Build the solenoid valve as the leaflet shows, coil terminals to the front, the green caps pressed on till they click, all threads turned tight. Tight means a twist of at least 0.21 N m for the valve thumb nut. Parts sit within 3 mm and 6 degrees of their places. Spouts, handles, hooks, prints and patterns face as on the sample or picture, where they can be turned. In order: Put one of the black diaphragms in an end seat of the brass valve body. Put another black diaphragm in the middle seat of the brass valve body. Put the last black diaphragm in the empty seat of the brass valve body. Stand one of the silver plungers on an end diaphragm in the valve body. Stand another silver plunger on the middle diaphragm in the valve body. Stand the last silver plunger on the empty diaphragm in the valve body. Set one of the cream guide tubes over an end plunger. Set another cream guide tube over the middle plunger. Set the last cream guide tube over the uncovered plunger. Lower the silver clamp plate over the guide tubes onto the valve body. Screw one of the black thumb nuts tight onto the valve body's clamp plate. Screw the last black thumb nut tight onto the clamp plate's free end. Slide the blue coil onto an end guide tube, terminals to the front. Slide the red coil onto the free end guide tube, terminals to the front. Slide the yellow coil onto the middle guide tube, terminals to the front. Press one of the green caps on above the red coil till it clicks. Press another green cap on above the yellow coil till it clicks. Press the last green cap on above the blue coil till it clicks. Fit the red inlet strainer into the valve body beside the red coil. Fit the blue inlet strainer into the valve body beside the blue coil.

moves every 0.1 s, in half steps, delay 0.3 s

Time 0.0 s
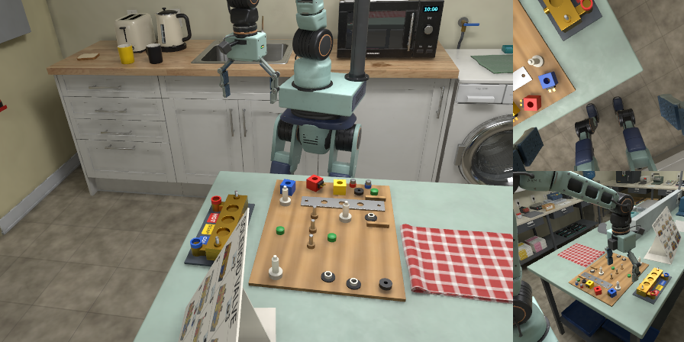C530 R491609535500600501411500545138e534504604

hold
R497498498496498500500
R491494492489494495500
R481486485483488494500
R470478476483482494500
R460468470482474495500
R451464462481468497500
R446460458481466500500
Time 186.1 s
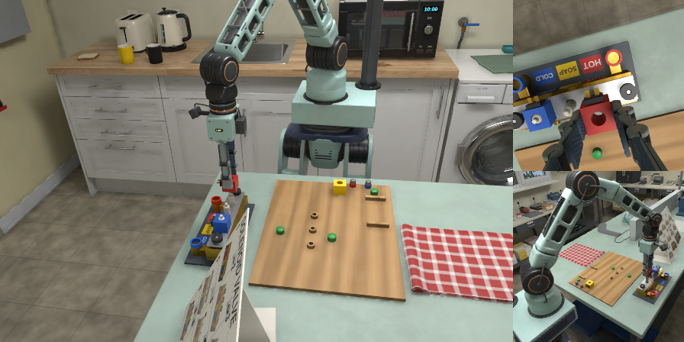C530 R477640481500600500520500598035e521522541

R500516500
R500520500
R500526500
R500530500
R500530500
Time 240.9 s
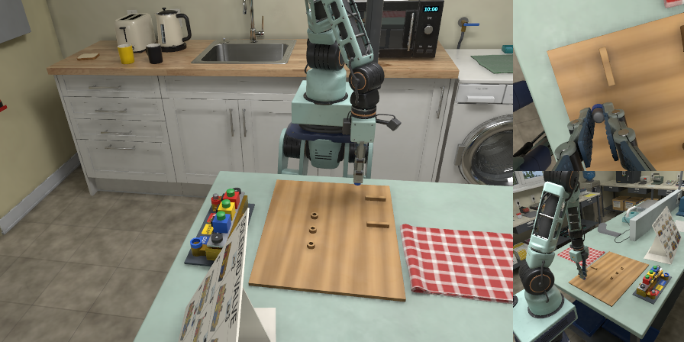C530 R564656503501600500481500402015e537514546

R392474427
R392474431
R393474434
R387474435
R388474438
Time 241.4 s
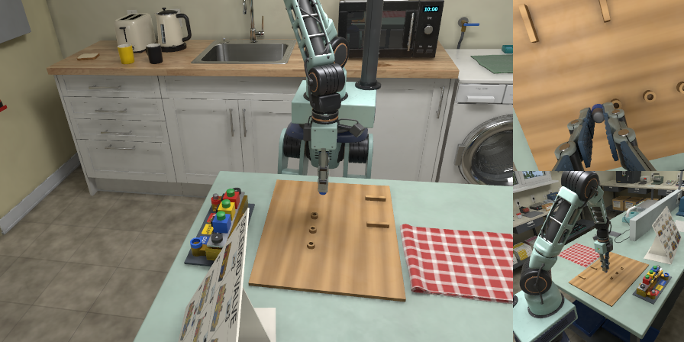C530 R535650483501600500481500402015e519520547

R386474442
R385474446
R382474451
R381474455
R379472459
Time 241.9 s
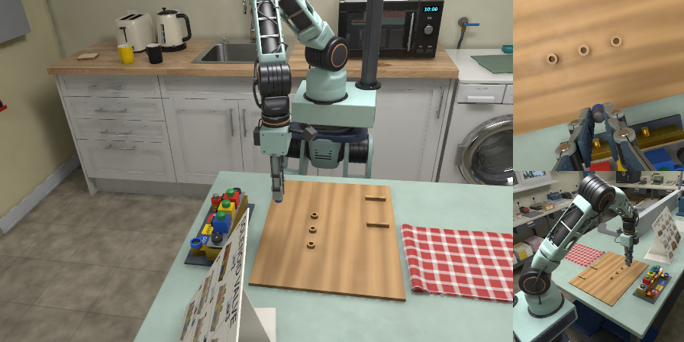C530 R507643467501600500480500402015e507529544

R381474460
R385482460
R398498463
R421526471
R445554482
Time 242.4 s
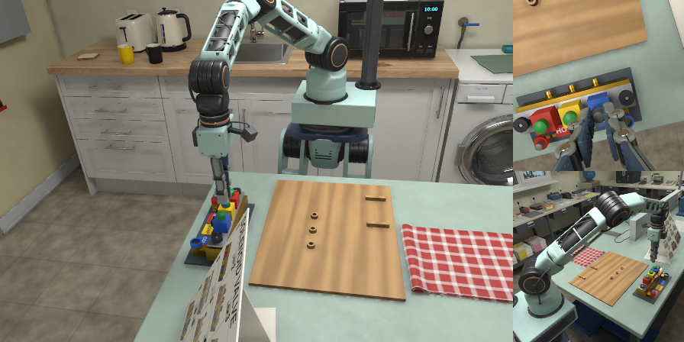C530 R472636455501600500480501402015e497543538

R470572488
R488576492
R498558496
R498536499e492516502
R500516500e493510503
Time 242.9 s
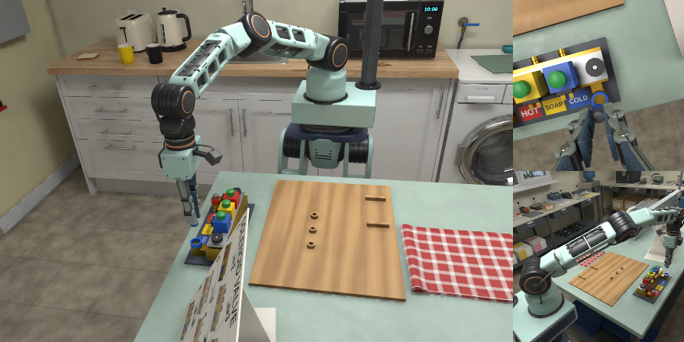C530 R456647449501600500480500402015e493562528

hold
hold
hold
R500506500
R499514502
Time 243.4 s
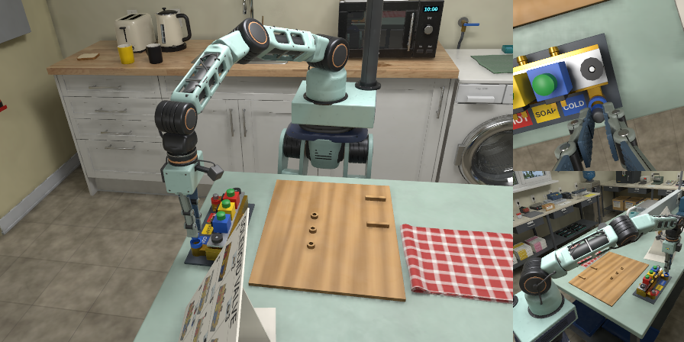C530 R456654449500600500480500402015e492566528

R499516502
R499514502
R500514500
R500514500
R500514500
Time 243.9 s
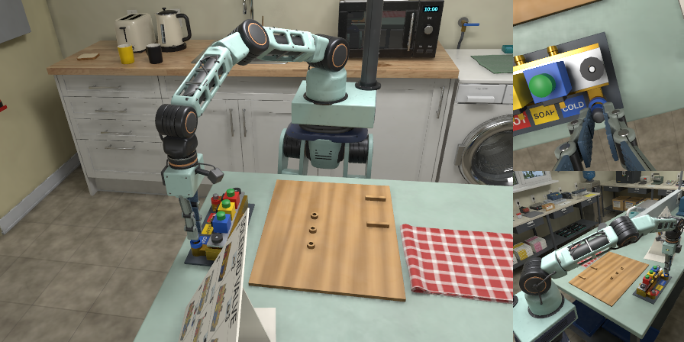C530 R456657449500600500480500402015e492567528

R500516500
R500522500
R500526500
R500526500
R500528500
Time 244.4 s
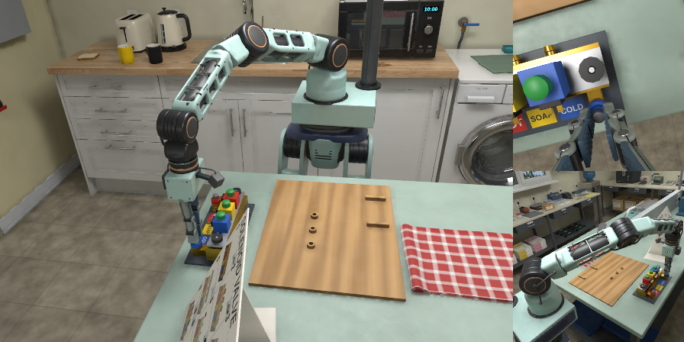C530 R456659450500600500480500402015e491568527

hold
hold
R500522500
R500514500
R500508500
R500502500
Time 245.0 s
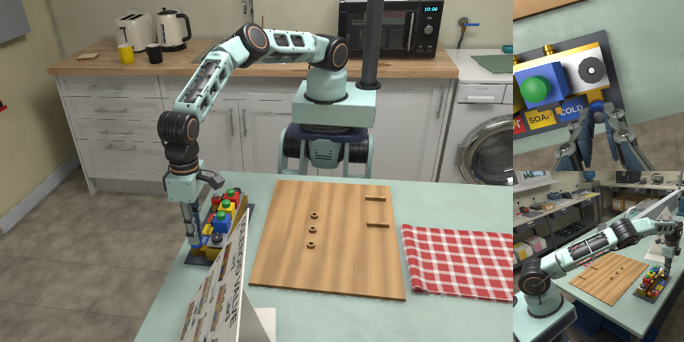C530 R456661450500600499480499402015e491569527

R500500500
hold
hold
R500500500500500500510
hold
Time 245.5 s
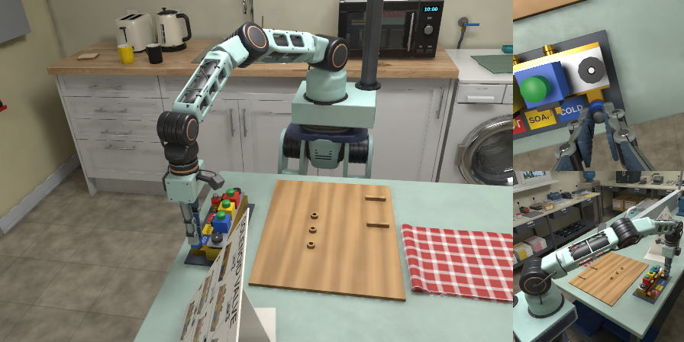C530 R456661450500600500480500402015e491568527

hold
hold
R500496500
R500486500
R500468500
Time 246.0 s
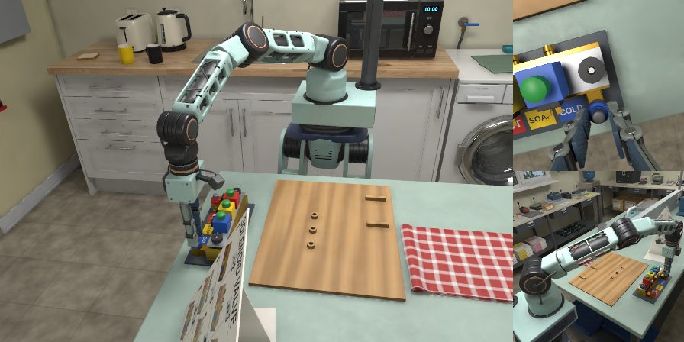C530 R456660450500600500480500402025e491568527

R502448501
R501430503
R503412507
R503408521500500500525
R506414542
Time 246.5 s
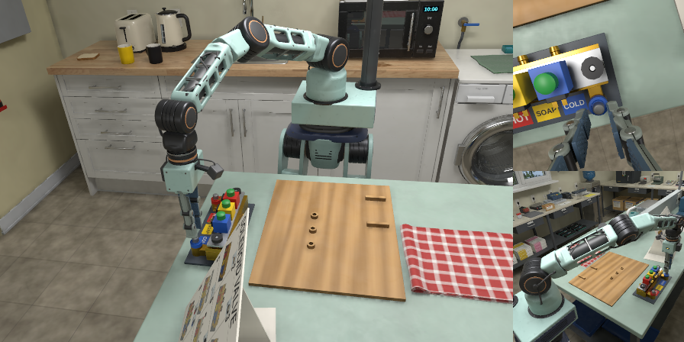C530 R456654450500600500480500402025e492565528

R508424558503500499540e497430557
R510428566503500499540
R510436566501500498540
R509446560501500498540
R506462546501500498540
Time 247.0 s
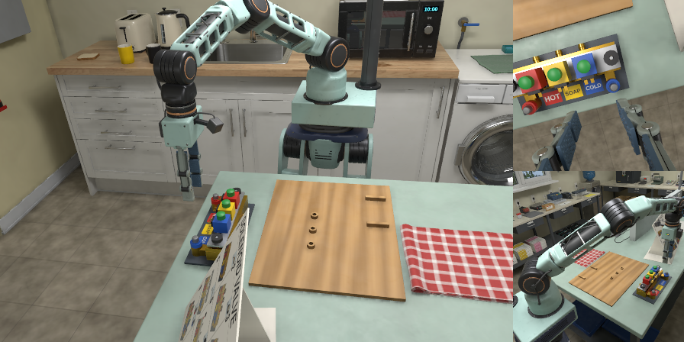C530 R457631457499600500480500402051e493549537

R505476529501500498540
R502486515501500498531
hold
hold
hold
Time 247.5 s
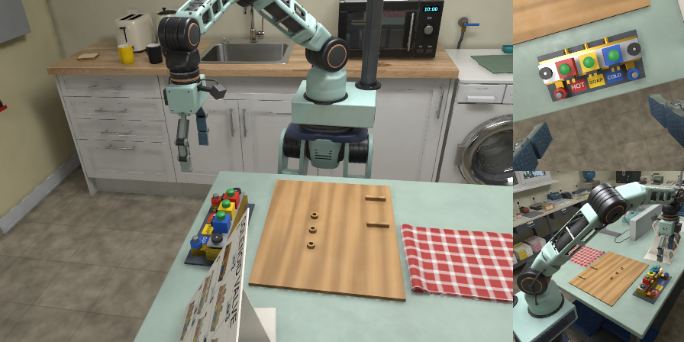C530 R459617472500600500480500402128e495534551

hold
hold
hold
hold
hold
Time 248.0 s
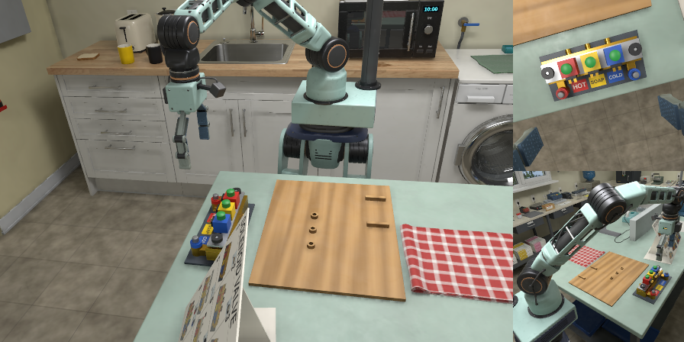C530 R459617472500600500480500402138e495534552

hold
hold
hold
hold
hold
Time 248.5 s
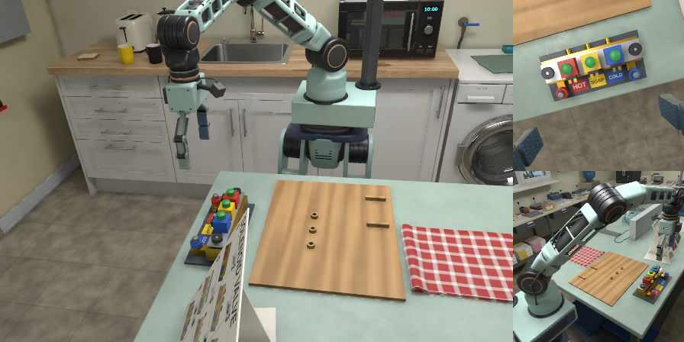C530 R459617472500600500480500402138e495534551

done
